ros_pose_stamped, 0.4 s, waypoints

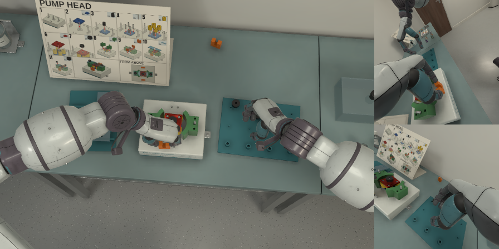R 690 -152 155, -5 21 -98, 97 25 0, 36, tips 21 30 154, 33 86 155, 9 86 155. L 622 114 127, 0 0 -100, -10 100 0, 14, tips 22 -35 153, 23 -84 154, 9 -55 79. Base. Camera 250 21 1437, 32 2 -95, 8 -100 1
right_pose: {position: {x: 0.6901, y: -0.1524, z: 0.1549}, orientation: {x: -0.609, y: -0.786, z: -0.069, w: 0.087}}
right_gripper: {position: 0.0362}
right_thumb: {thumb_x: 0.0210, thumb_y: 0.0296, thumb_z: 0.1536}
right_index: {index_x: 0.0332, index_y: 0.0859, index_z: 0.1548}
right_middle: {middle_x: 0.0090, middle_y: 0.0864, middle_z: 0.1549}
left_pose: {position: {x: 0.6218, y: 0.1139, z: 0.1275}, orientation: {x: 0.048, y: -0.999, z: -0.001, w: 0.001}}
left_gripper: {position: 0.0145}
left_thumb: {thumb_x: 0.0215, thumb_y: -0.0346, thumb_z: 0.1531}
left_index: {index_x: 0.0226, index_y: -0.0839, index_z: 0.1544}
left_middle: {middle_x: 0.0089, middle_y: -0.0551, middle_z: 0.0792}
base: {forward: 0.0000, left: 0.0000, turn_left: 0.000}

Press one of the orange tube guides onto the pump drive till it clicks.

right_pose: {position: {x: 0.6894, y: -0.1520, z: 0.1553}, orientation: {x: -0.608, y: -0.786, z: -0.070, w: 0.087}}
right_thumb: {thumb_x: 0.0212, thumb_y: 0.0292, thumb_z: 0.1536}
right_index: {index_x: 0.0332, index_y: 0.0862, index_z: 0.1548}
right_middle: {middle_x: 0.0088, middle_y: 0.0860, middle_z: 0.1551}
left_pose: {position: {x: 0.6314, y: 0.0922, z: 0.1292}, orientation: {x: 0.004, y: -1.000, z: 0.005, w: 0.000}}
left_gripper: {position: 0.0000}
left_thumb: {thumb_x: 0.0258, thumb_y: -0.0677, thumb_z: 0.1418}
left_index: {index_x: 0.0280, index_y: -0.0515, index_z: 0.1427}
left_middle: {middle_x: 0.0089, middle_y: -0.0551, middle_z: 0.0791}
base: {forward: -0.0001, left: 0.0001, turn_left: 0.000}
